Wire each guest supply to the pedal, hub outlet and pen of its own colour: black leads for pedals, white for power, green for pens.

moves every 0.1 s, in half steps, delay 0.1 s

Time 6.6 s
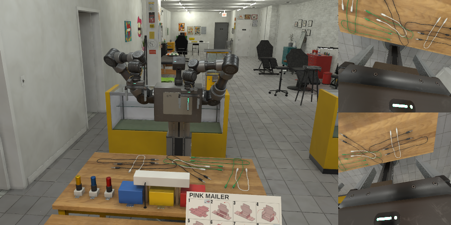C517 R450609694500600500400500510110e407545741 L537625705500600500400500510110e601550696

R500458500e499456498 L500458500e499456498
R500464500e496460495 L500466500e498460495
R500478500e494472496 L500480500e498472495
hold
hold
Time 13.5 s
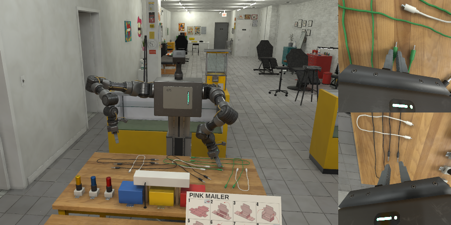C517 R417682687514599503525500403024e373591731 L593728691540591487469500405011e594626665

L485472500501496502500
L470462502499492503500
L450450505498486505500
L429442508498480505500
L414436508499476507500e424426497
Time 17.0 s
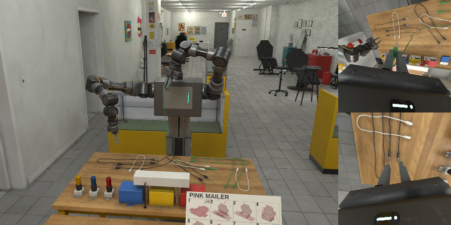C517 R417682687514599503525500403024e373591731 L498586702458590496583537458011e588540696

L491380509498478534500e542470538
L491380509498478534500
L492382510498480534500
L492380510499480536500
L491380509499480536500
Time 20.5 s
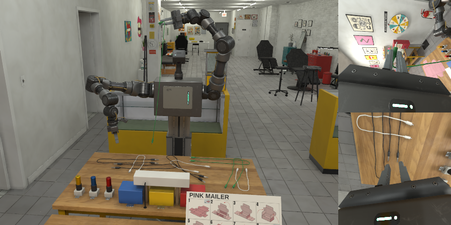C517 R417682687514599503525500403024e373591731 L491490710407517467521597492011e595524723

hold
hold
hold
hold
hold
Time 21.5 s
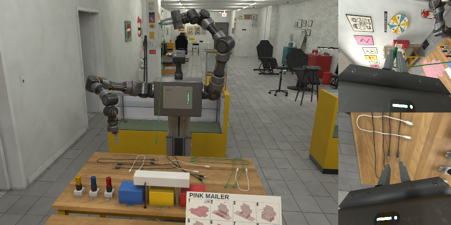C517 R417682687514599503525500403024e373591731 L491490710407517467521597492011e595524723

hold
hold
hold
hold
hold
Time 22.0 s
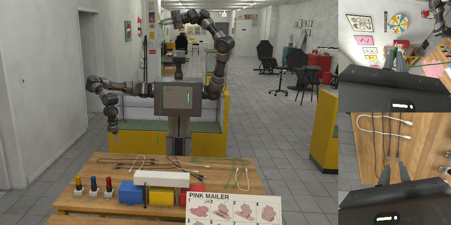C517 R417682687514599503525500403024e373591731 L491490710407517467521597492011e595524723

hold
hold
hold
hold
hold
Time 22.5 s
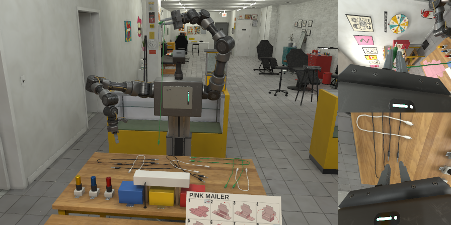C517 R417682687514599503525500403024e373591731 L491490710407517467521597492011e595524723

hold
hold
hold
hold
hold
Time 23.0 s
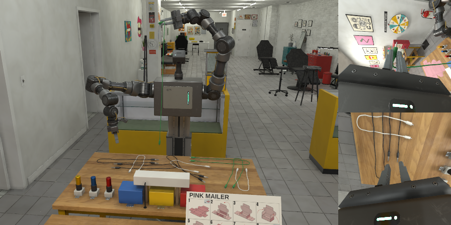C517 R417682687514599503525500403024e373591731 L491490710407517467521597492011e595524723

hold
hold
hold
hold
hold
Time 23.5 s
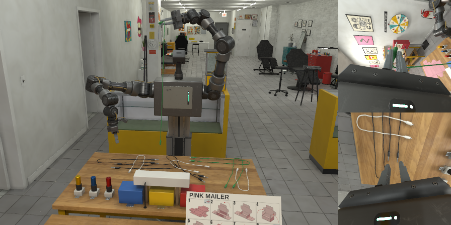C517 R417682687514599503525500403024e373591731 L491490710407517467521597492011e595524723

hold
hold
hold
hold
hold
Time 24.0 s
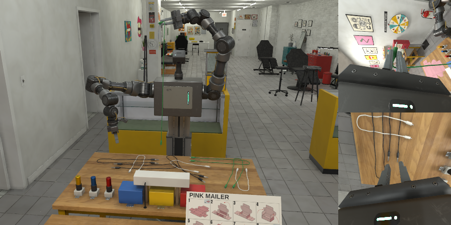C517 R417682687514599503525500403024e373591731 L491490710407517467521597492011e595524723

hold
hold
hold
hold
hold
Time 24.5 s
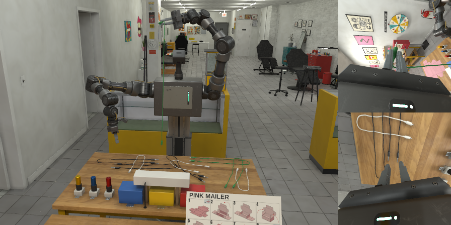C517 R417682687514599503525500403024e373591731 L491490710407517467521597492011e595524723

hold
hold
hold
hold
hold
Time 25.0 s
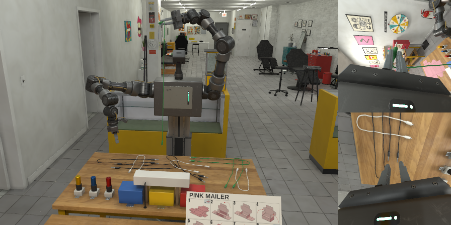C517 R417682687514599503525500403024e373591731 L491490710407517467521597492011e595524723

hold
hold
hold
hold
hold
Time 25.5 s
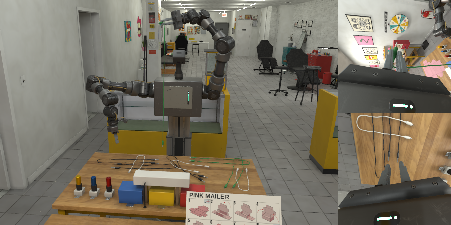C517 R417682687514599503525500403024e373591731 L491490710407517467521597492011e595524723

L499502494502498499500
L495504485506498499500
L492510473510498498500
L489516461513498499500
L485522452515496500500
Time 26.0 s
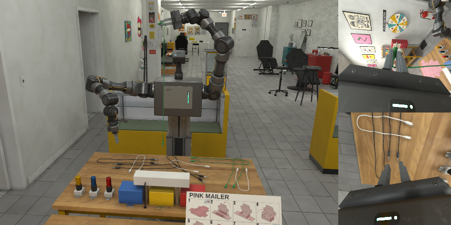C517 R417682687514599503525500403024e373591731 L489492705408520467522597498011e593524721

L484526446519496498500
L483528442519494498500
L483528442519494498500
L483528444520494500500
L485526443520494500500
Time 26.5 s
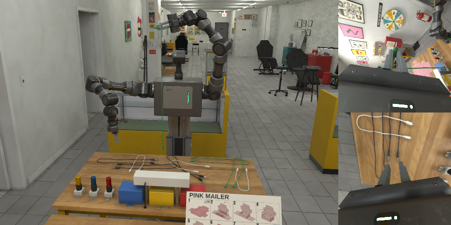C517 R417682687514599503525500403024e373591731 L485499691410527467523596515011e588527715

L484526441519492498500
L484528441519492498500
L483526444519492498500
L483526444519492498500
L483526442517492499500
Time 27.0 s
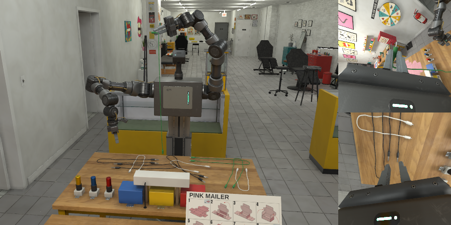C517 R417682687514599503525500403024e373591731 L481505678412534466523592531011e582529712

L483528442517492499500
L484528441517490499500
L484528441519490498500
L490532443519488498500
L497538444519488498500
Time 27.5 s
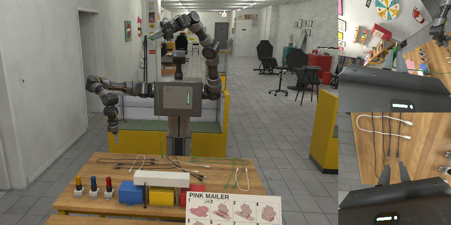C517 R417682687514599503525500403024e373591730 L476513662416541465522585548011e569531711

L511550442522486499500
L527562437524484500500
L545574434527482501500
L554582436527482501500
L557586437527480501500e562538443
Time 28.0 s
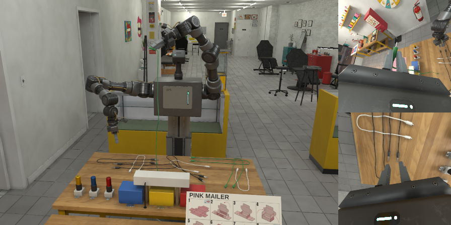C517 R416682687514599503525500403024e373591731 L483529646421549463513573568011e573538699

L556586439526478499500e557536452
L555586442526478499500e550538455
L554586440524478500500e548536461
L555588438524476500500e543536465
L557588437523476498500
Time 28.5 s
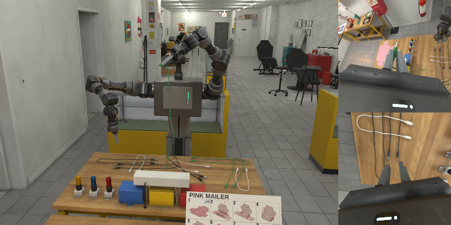C517 R416682687514599503525500403024e373591731 L497551631428557460499556583011e586548688

L555588442523474498500
L551590448522474499500
L544594462522474499500e541540475
L539600476522474499500e544540476
L532606494522474501500e543546474
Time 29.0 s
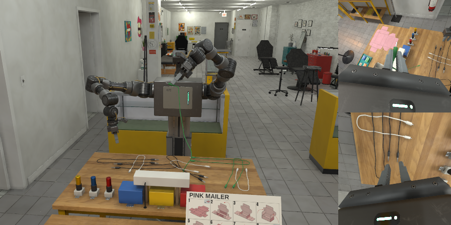C517 R417682687514599503525500403024e373591731 L508572619437565457481541589011e593556682

L527612505521472502500e540552473
L524614513520472500500e538544483
L521616517520472500500e531538486
L520616520520472500500
L520616520519472498500
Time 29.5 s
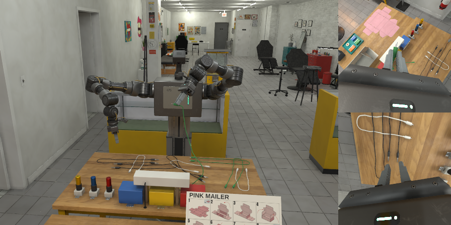C517 R417682687514599503525500403024e373591731 L515603622448573455457523587011e604570675

L522618519519472498500
L521618517517470499500
L521616517517470499500e502544484
L522616519516470497500e500528489
L520614520517470499500e498528490
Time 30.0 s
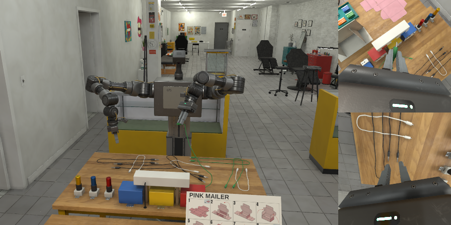C517 R417682687514599503525500403024e373591731 L520633626461580455436512576011e605582671

L520616520518470501500
L522618519518470501500
L521616517515470500500
L521618517515470500500
L521618517514470498500e485560487
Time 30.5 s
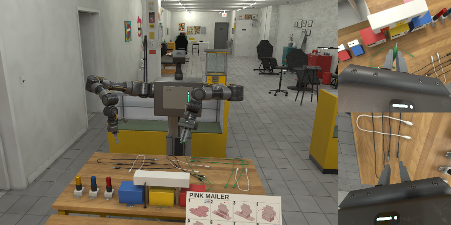C517 R417682687514599503525500403024e373591731 L525662630473587458418502557011e603596667

L521614517514470498500
L520614515512468497500
L517616508510468498500
L514614496507468497500
L506612484504470498500
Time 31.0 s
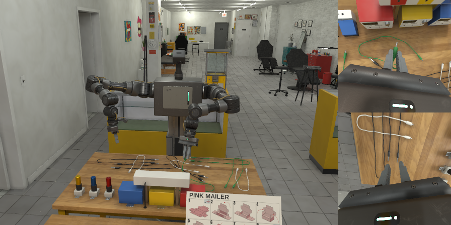C517 R417682687514599503525500403024e373591731 L530691632486591461406499533011e598613665

L501608473500470500500
L498600461498474501500
L496588453498476501500
L497572449497484499500
L496556447496490500500
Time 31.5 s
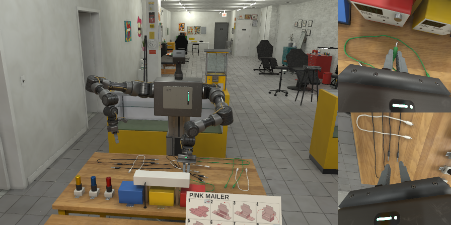C517 R417682687513599503525500403024e373591731 L529716623495591459401500512011e588630666

L496538447
L496526453498498501500
L497514464
L498508477
L499502487
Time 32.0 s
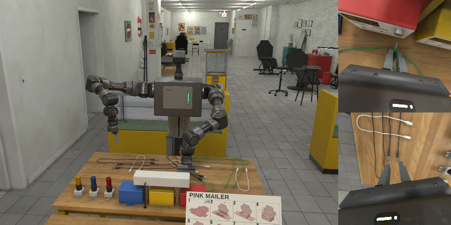C517 R417682687514599503525500403024e373591731 L528722613496591458400500510011e582634667

hold
hold
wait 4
L499500498
hold
L500500500
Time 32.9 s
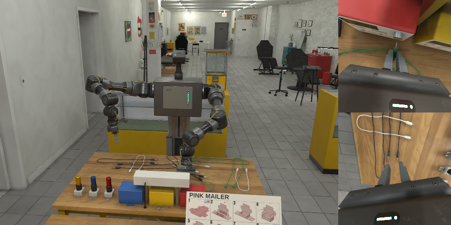C517 R417682687514599503525500403024e373591731 L528723612496591458400500510011e582635667

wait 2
L502500495
L501502488
L501502487
L500502489
L500500491
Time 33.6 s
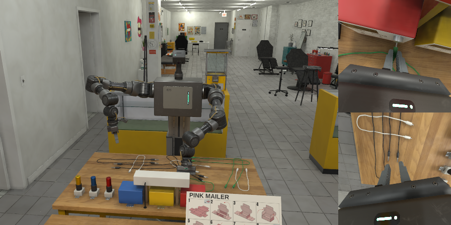C517 R417682687514599503525500403024e373591731 L528723610496591458400500510011e580635667

L500500491
L500500491
L500500491
hold
L500498496
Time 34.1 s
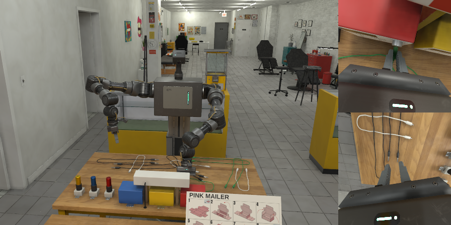C517 R417682687514599503525500403024e373591731 L528723608496591458400500510011e579635667

hold
hold
L500500489e491494500
L499500483
L499498478
L498498477
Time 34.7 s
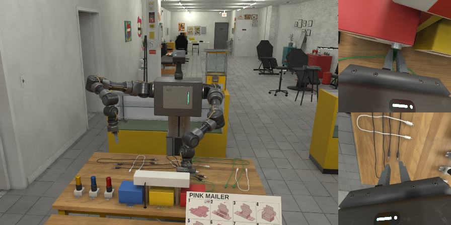C517 R417682688514599503525499403024e373591730 L528723607496591459401500510011e576634667

L499500478
hold
hold
hold
L501500482
L499500478
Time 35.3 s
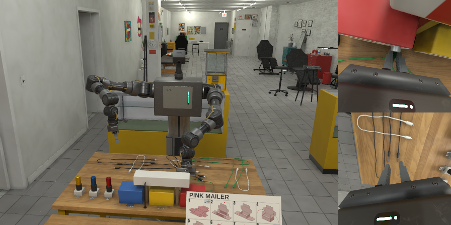C517 R417682688514599503525499403024e373591731 L528723606496591460401500510011e575634667

hold
L500500480
L501500487
L502498495
L502498499
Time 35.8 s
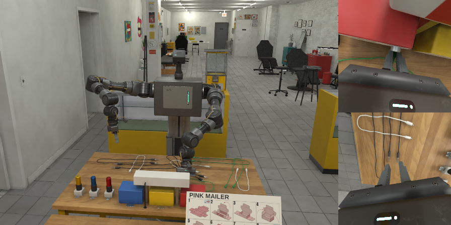C517 R417682688514599503525500403024e373591731 L528723606496591459400500510011e576634667

L502500504
hold
L502498504
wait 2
L502498504500500500512
hold
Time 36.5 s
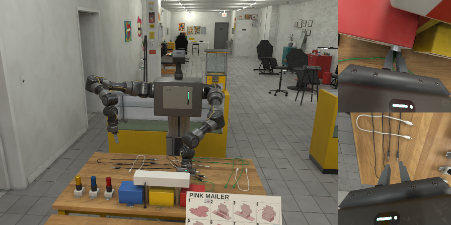C517 R416682687514599503525500403024e373591731 L528723606496591458401500510011e577634667

hold
hold
hold
hold
hold
